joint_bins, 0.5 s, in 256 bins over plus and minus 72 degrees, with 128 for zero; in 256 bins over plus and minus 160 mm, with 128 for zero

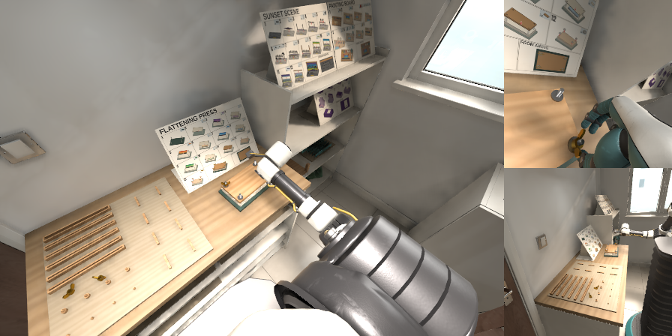R joints 5 35 92 7 -71 50, 450 -504 72, 0 -1 -100, 70 -71 1, 30, tips 11 27 124, 24 72 126, 6 72 125, -10 40 66, -22 39 59. Torso joints 424. Base. Head -40 46. Camera 53 -58 707, 53 -44 -72, -64 -77 0

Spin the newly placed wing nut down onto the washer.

141 122 113 124 131 120 76 131 125 128 128 128 128 128 128 128 128 128 128 128 128 128 128 128 128 128 128 128
